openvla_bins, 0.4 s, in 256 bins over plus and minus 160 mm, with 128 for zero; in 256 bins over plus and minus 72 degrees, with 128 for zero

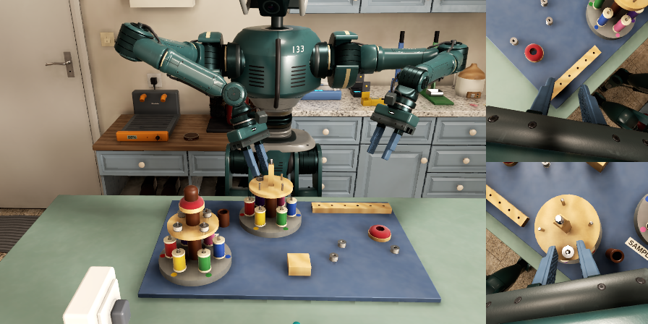R 46 19 1128, 32 94 12, -67 31 -67, 31. L 364 -26 1134, -38 91 14, -55 -35 76, 38. Base. Camera 643, -1 -91 -42

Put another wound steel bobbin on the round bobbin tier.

148 95 87 127 126 126 78 128 128 128 128 128 128 89 128 128 128
